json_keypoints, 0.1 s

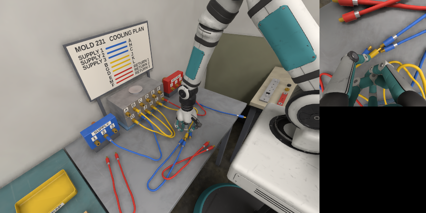R 450 -5 55, 0 1 -100, 97 25 0, 29, tips 0 -22 146, -15 4 119, 13 19 146, -13 19 147, 21 7 91. Base. Camera 140 459 678, 57 -53 -63, -73 -68 -9
{"arm": {"points": [449.8, -6.1, 175.2, 425.8, -10.7, 55.1, 473.6, 1.7, 55.2], "thumb": [0.0, -22.3, 146.4], "index": [-14.5, 3.8, 118.6], "middle": [13.4, 18.7, 146.5], "ring": [-13.0, 18.6, 146.8], "little": [20.6, 7.4, 90.7]}, "base": [0.0, 0.0, 0.000]}

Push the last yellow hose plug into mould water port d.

{"arm": {"points": [449.9, -7.4, 168.3, 425.1, -7.2, 48.3, 472.5, 6.4, 48.7], "thumb": [0.0, -22.5, 145.8], "index": [-15.7, 5.2, 116.7], "middle": [13.2, 18.4, 146.3], "ring": [-13.4, 18.9, 146.8], "little": [20.2, 6.1, 93.7]}}
